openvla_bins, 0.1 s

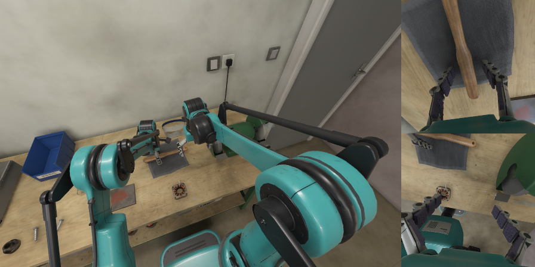R -23 81 745, 0 65 76, 94 -25 22, 116. L -247 137 941, 0 65 76, 33 72 -61, 66. Camera 837, 0 -65 -76

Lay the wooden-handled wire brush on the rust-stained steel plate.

128 128 128 128 128 128 255 128 128 128 128 128 128 58
